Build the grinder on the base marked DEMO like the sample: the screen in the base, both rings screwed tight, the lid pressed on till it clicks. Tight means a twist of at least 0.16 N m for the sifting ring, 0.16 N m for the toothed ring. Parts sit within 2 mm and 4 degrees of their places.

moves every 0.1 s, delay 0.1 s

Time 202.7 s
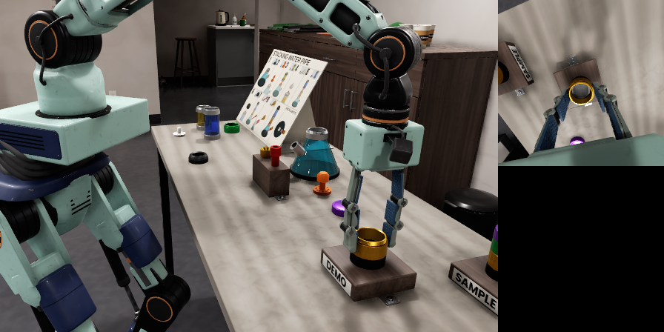C521 R548584399500600500401500486054e482475441

R499500499499552500500
R499500499499553500500
R498500499499552500500
R498500498499551500500
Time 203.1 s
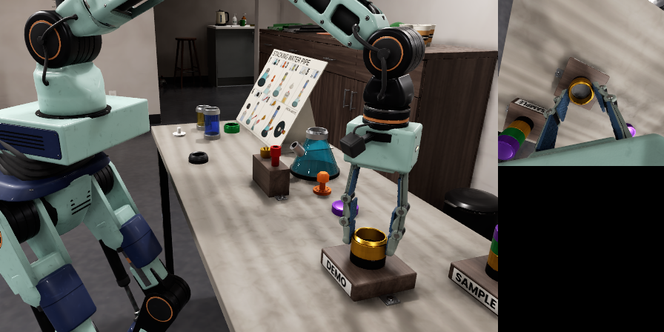C521 R548584399500600501420500560054e485477446

R498500498499546500500
R498500499498537500500
R498500499498530500500
R498500499498524500500
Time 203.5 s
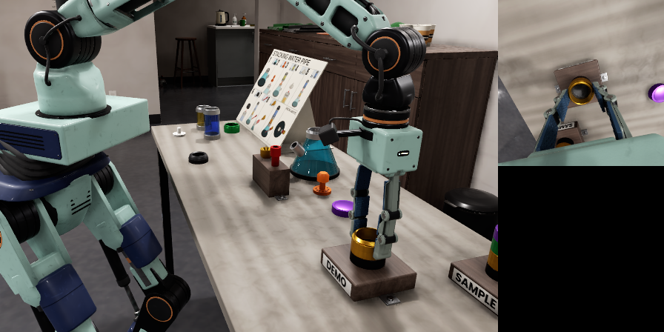C521 R548585399500600501475499597054e487478450

R498500498499517500500
R498500498499511501500
R498500499498506501500
hold
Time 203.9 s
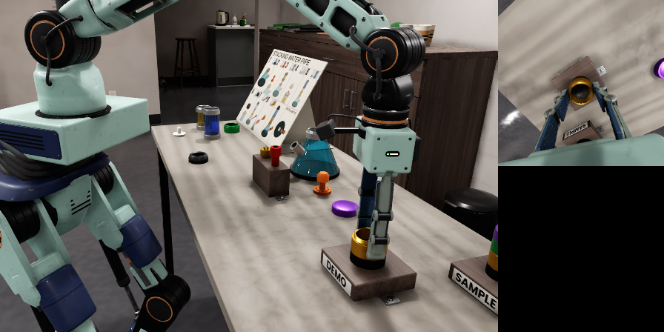C521 R548585399501600501502499600054e488479451

hold
R500500500500500500500
hold
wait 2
R500500500500500500515
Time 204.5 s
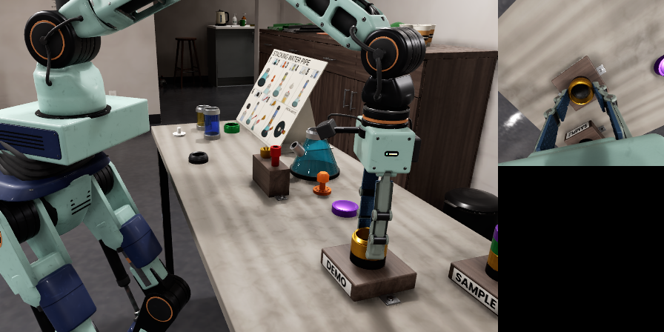C521 R548585399501600501503499600054e488479451

hold
hold
hold
hold
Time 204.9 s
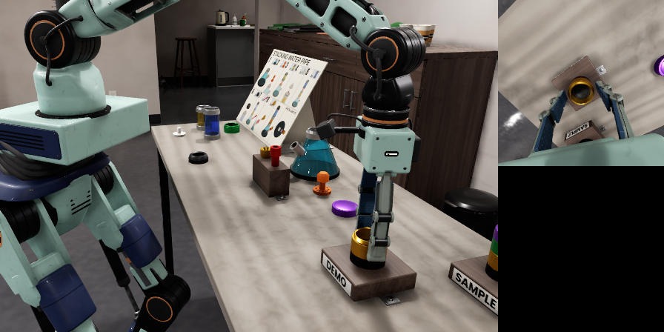C521 R548585399501600501503499600070e488479451

hold
R499493499499497500500
R498484499499492501500
R499469500499484501500
R499458505500478500500
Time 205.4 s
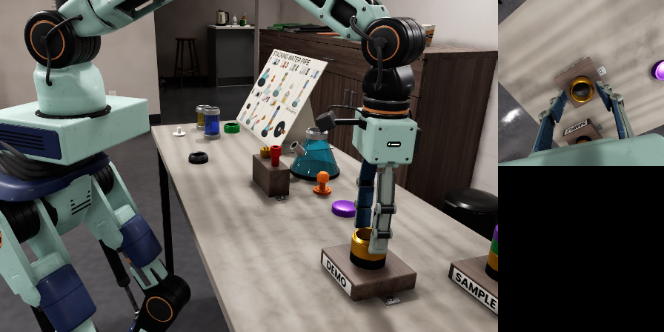C521 R548580399500600500495500600070e487477452

R495455519500475500500
R489460536500474501500
R486477551500474501500
R483493559501475501500
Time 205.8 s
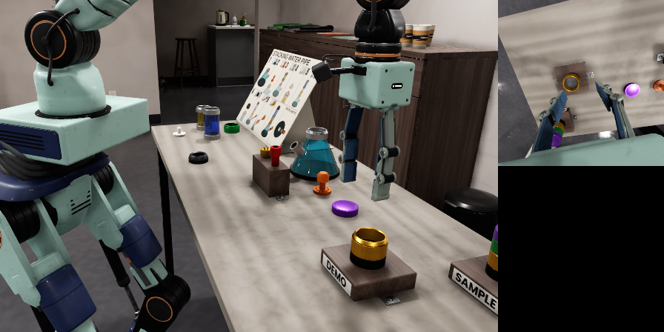C521 R545562410501600499458501591070e479463457

R482501561501475501500
R482502563500474501500
R482503563500474501500
R483503562501475501500
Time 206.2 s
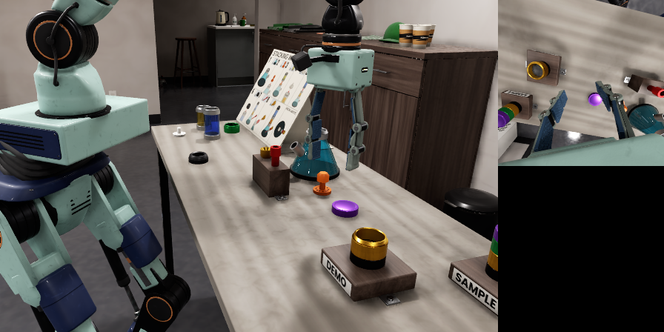C521 R537562437501600499427501568070e470451469

R483503561501475501500
R482503562501475501500
R482503562500475501500
R482502561500474501500
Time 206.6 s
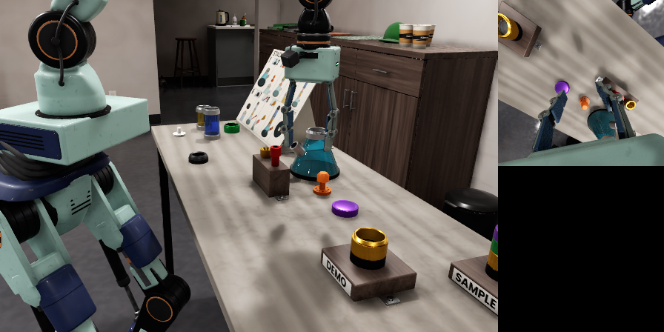C521 R530564464501600500407501536070e461444478

R482503562501474501500
R482503562501475501500
R482503562501475501500
R482503562501474500500
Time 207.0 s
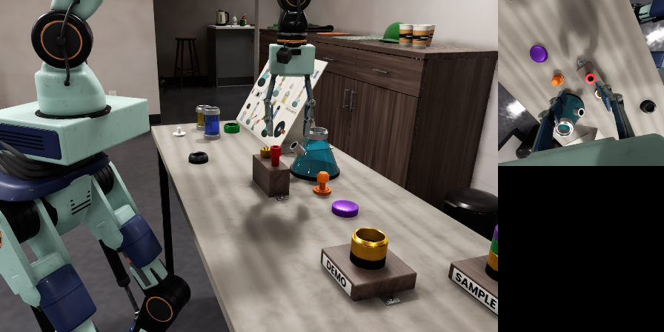C521 R523565491500600499400500497070e455441486

R482503561501475500500
R482503563500474500500
R483503562500474500500
R482503563501475501500
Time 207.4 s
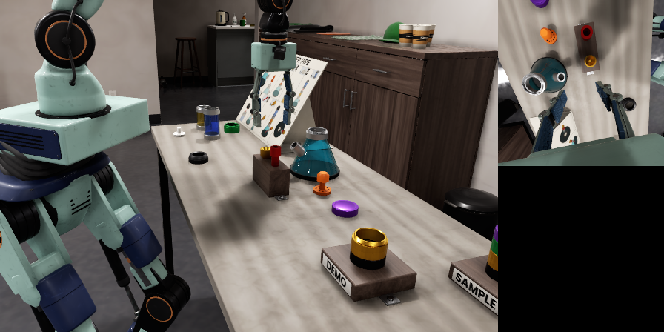C521 R515566518501600499409500459070e452441493

R482503562501475501500
R482504562501474500500
R482503563501474500500
R481503562500475500500
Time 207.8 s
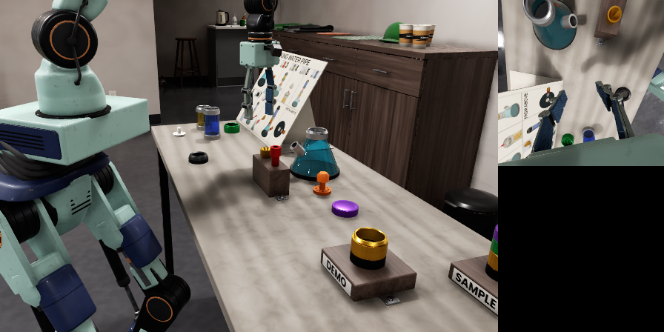C521 R508568545500600499431500428070e453444502

R482503561500475500500
R482504562501474500500
R482504562501474500500
R481504562501474500500
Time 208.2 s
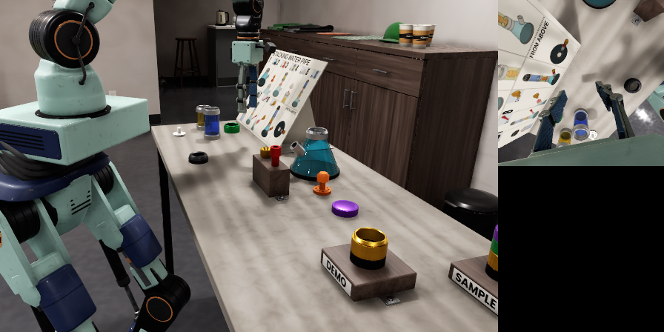C521 R500569572500600499464499407070e454451514

R481503562501475500500
R482505562501475500500
R482512561501474500500
R484521554501475500500
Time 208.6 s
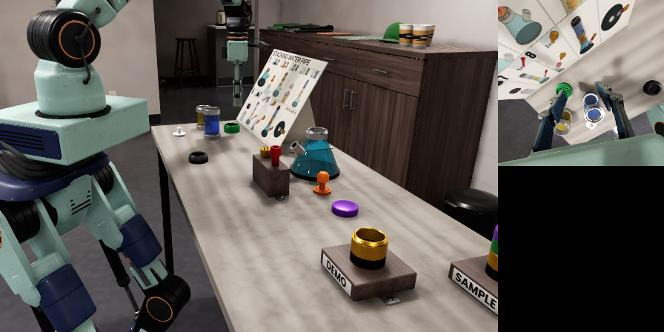C521 R493571599500600499502499400070e456463528

R489532537501482500500
R494540521501489500500
R499533508501495500500
R500521502
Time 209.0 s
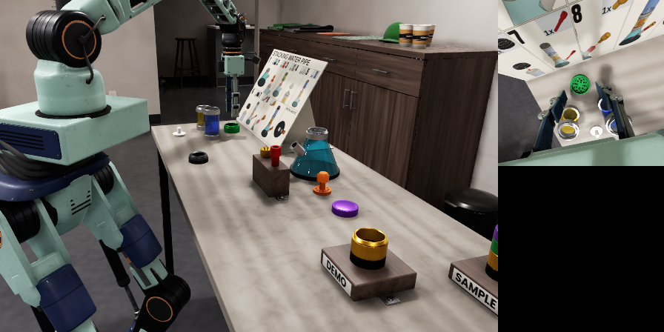C521 R489585613499600499525499403070e457480540

R500509500501500499500
hold
R500500500
hold
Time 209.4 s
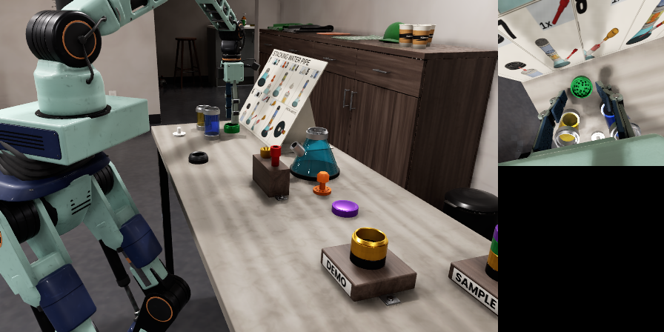C521 R489588614500600500526500403070e457482541

hold
hold
R499507499500500500496
R498515499
R498519499
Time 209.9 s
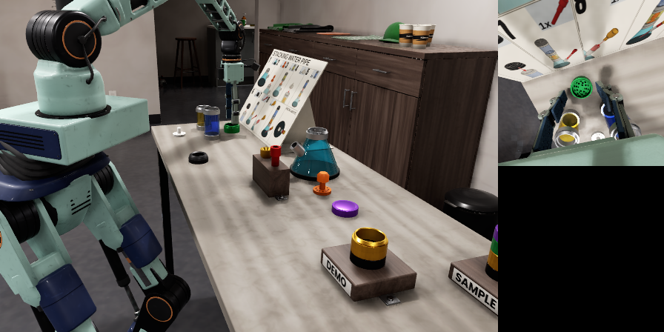C521 R489589613500600500526500403069e457482541

R499517500
R500510500
hold
hold
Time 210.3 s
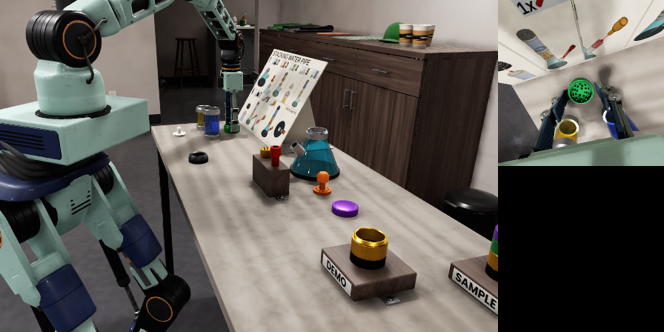C521 R488596613500600500526500403066e458486543

R500500500500500500478
R500500500
hold
hold
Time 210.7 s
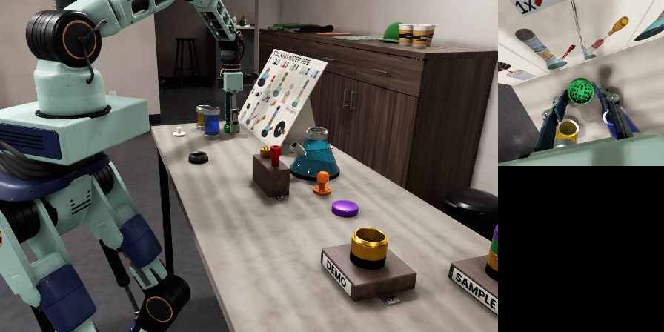C521 R488596613500600500526500403056e458486543

hold
hold
hold
hold
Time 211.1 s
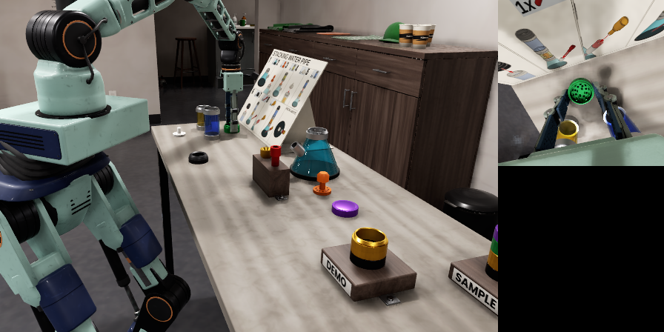C521 R488596613500600500526500403055e458486543

R500493500500498500500
R500484500500495500500
R500469500500490500500
R501456499500485501500
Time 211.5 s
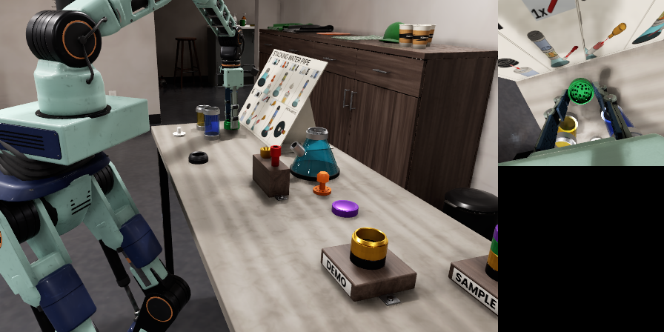C521 R488592613500600500531500405055e457484542

R502445496500483501500
R504442489500483500500
R509453471499484500500
R514469453499483501500
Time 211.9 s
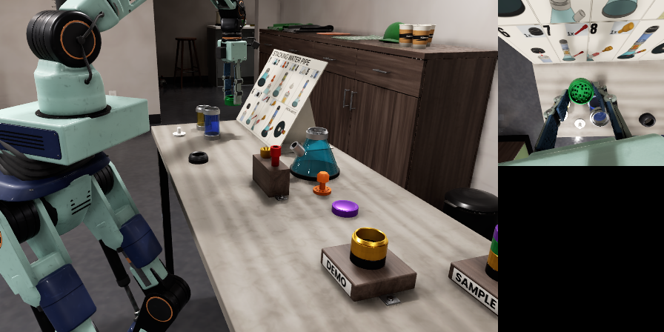C521 R489569610501600501554500416055e457472535

R517485442500483501500
R518496439499484501500
R518500438499484501500
R518500438499483501500
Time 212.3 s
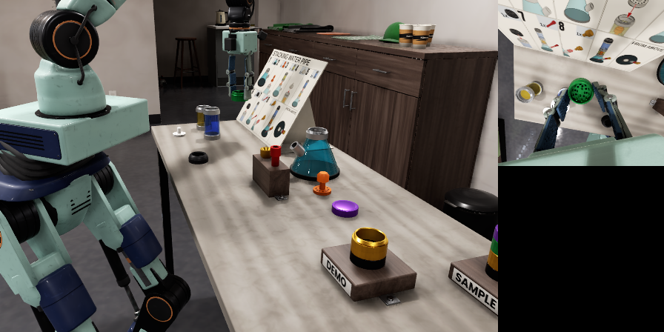C521 R496563584500600501573500432055e459457517

R519500436499483500500e506482457
R519500437499483500500
R519500437499483501500
R518500438500484501500
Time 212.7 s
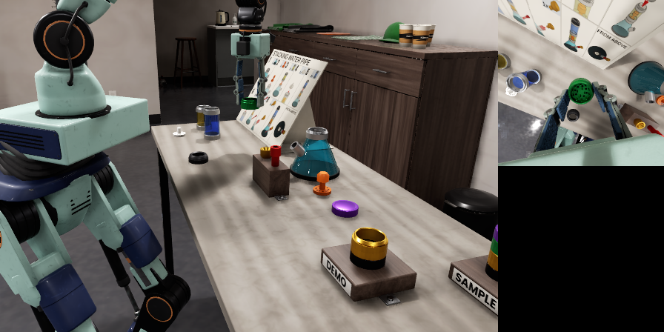C521 R504563557500600500588500453055e461448499

R518500439500484500500
R518500438499483500500
R518500438499483500500
R519500437499483500500
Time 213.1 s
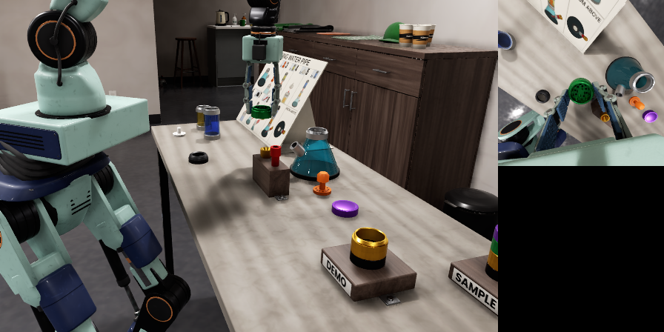C521 R511564530500600500597500476055e460444483

R518500439499484500500
R518500437499483500500
R519500437500483500500
R519500437500483500500
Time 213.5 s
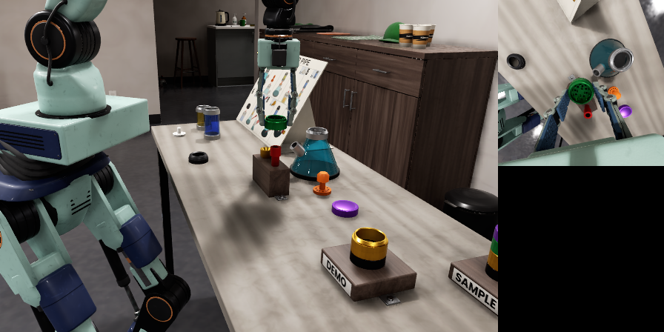C521 R519564503500600500600500501055e459442468

R519500438499483500500
R519500437499483500500
R518501437499483499500
R518501438500483499500
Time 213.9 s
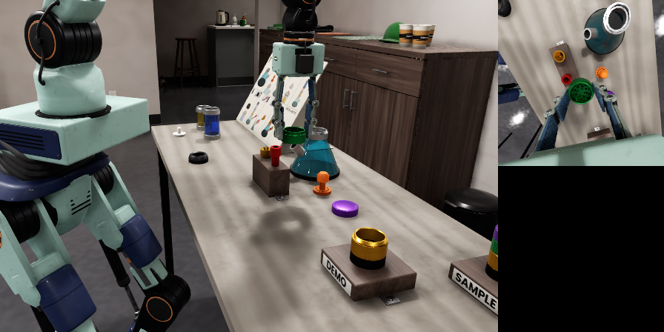C521 R527564475499600501596500526055e459444454

R519500437499483500500
R518501438499484500500
R519501438499483499500
R518500438500483499500
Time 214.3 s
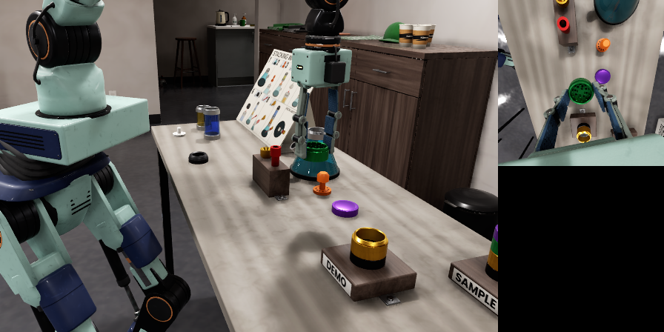C521 R534564448499600500587501550055e459450441

R518500437499483500500
R518501438499483500500
R519502437499483499500
R518504440499484499500
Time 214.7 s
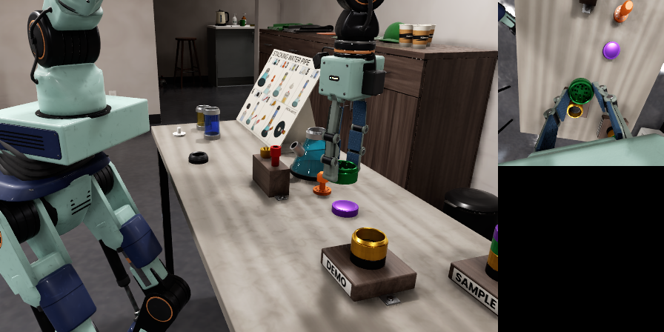C521 R542564421499600501571500571055e462460428

R515510448499488499500
R513517458499493500500
R508519475499497500500
R503515491
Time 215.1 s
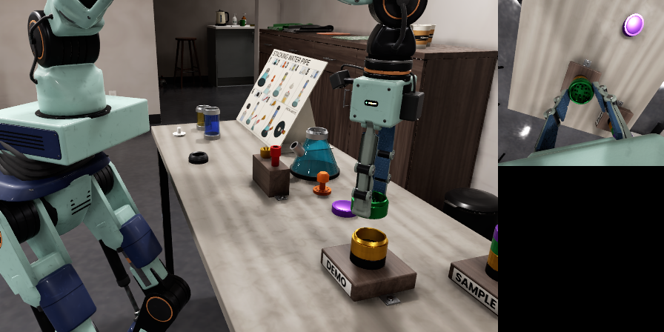C521 R547569400499600501560500580055e466473419

R501508499
hold
hold
hold
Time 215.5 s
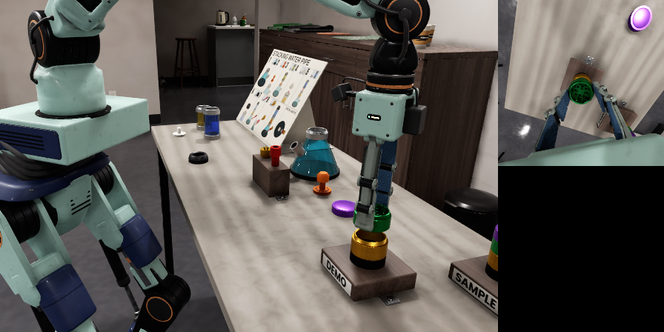C521 R548572399499600500559501581055e467476418

hold
R500504501
R500509501
R500511501
R500510500500500499500
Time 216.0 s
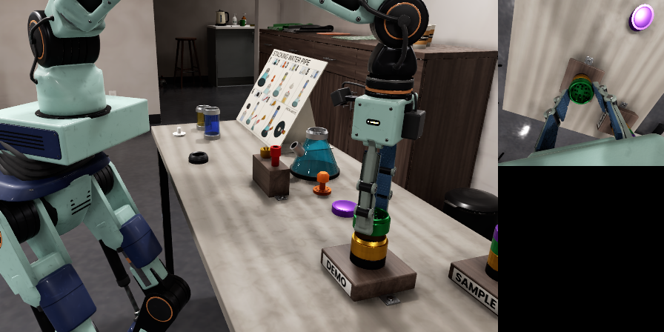C521 R548575399499600500559500581055e468477418

R500508500
R500506500
R500504500
R500504500
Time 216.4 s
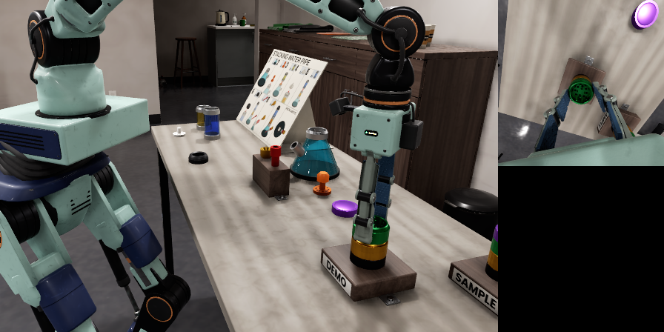C521 R548578399500600500559500581055e468478417

hold
hold
R499502500500507500500
R499502500500517500500
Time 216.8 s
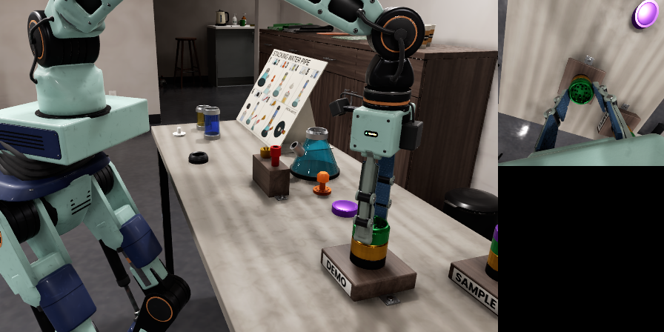C521 R548578399501600500560500580054e468478417

R499502500500533501500
R500502500501546501500
R499502500500552500500
R499502500500554500500
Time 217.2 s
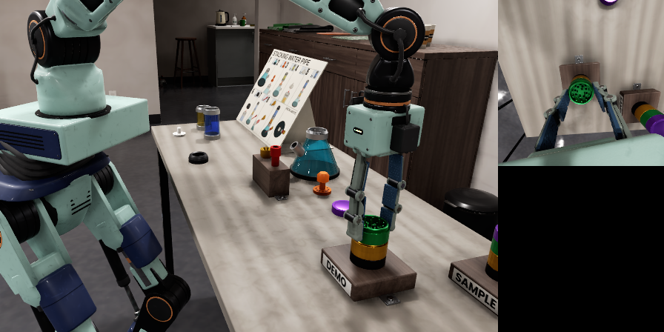C521 R548578399500600500592499538054e469477420

R499502500500555500500
R499501500500554500500
R499501500500554501500
R499501500500553501500
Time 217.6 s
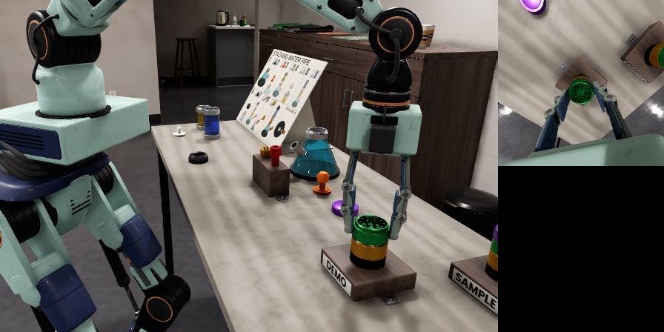C521 R548578399501600500592499460054e472474425

R499501500500553500500
R499501500500552500500
R499501500500553501500
R499501500500554501500
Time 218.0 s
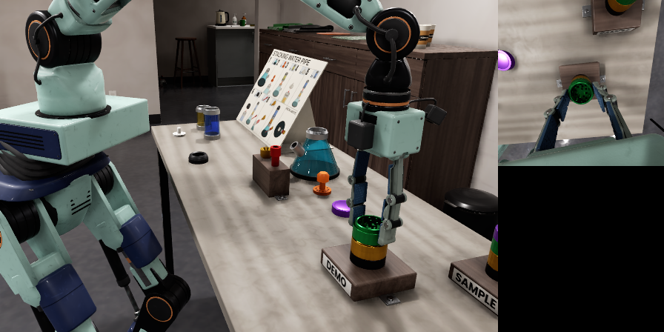C521 R548578399501600500535500406054e474472430

R499501499500553501500
R499501499500553500500
R499501499500554500500
R499501499500553500500
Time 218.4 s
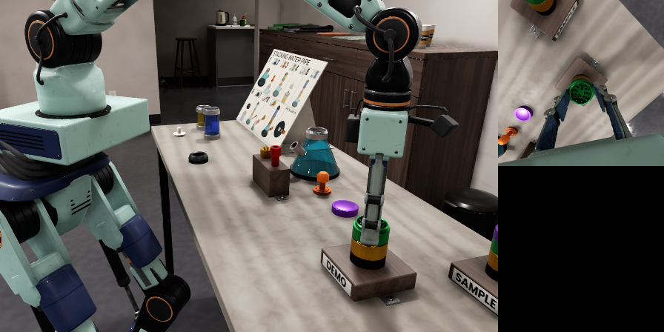C521 R548578399501600500457500410054e477472435

R499501499500552500500
R499501499500553500500
R499501499500553500500e505501508
R498501499500554500500
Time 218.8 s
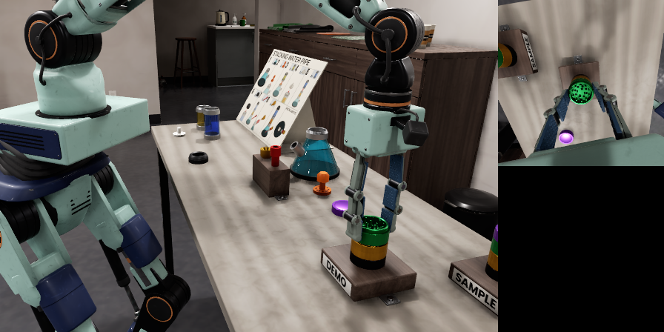C521 R548578399500600500406500467054e480472440

R498501499499554500500
R498501499499553500500
R498501498499552500500
R498500498499552500500
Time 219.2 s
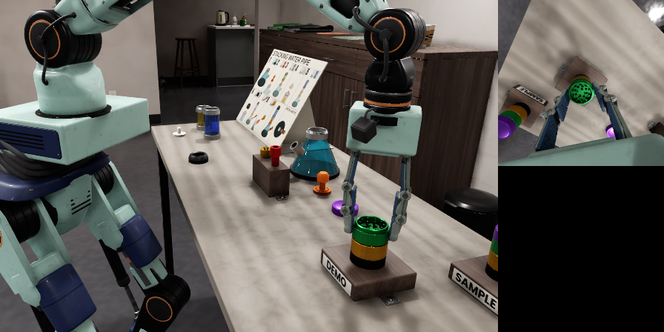C521 R548579399500600501411500545054e482473445

R498500498499554500500
R498500498499554500500
R498500498499553500500
R498500498499551500500
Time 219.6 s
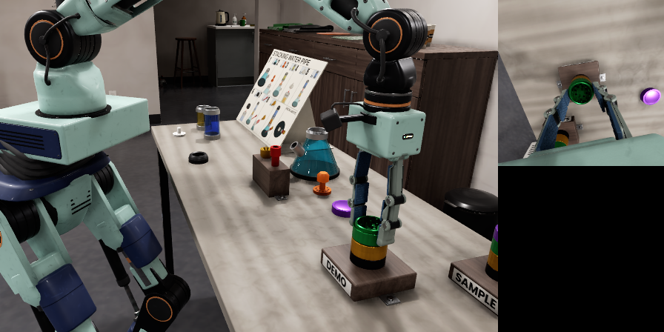C521 R548579399501600501470499595054e485474449

R498500498499542500500
R498500498499532501500
R498500498499517501500
hold
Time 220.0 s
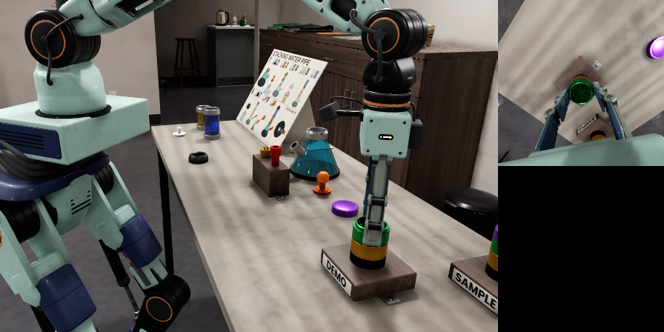C521 R548579400501600501526499597054e487476453

hold
R500500500500500500500
hold
hold
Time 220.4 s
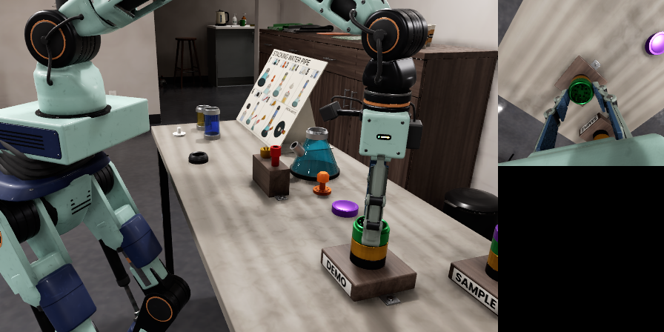C521 R548579400501600501528499596054e487476453

hold
R499499499499497500514
R498500498499495501509
R498499498499491501500
R500500500500485500500
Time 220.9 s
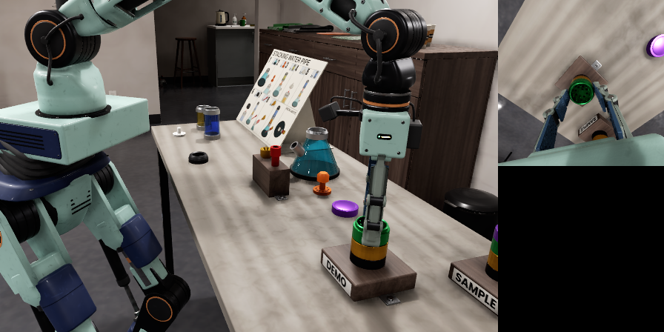C521 R548579399500600500525500597061e487476453

R500500501500470500500
R500500500500455501500
R501500500500448501500
R501500500501447500500
